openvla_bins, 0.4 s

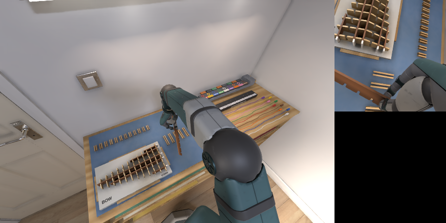R 40 90 711, 60 56 57, -80 34 50, 0, tips 15 39 124, 17 55 125, 7 45 66. Base. Head 52 49. Camera 1562, 0 -66 -75

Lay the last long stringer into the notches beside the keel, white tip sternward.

79 156 103 163 157 208 0 128 128 128 128 128 128 128 128 128 128 128 128 128 128
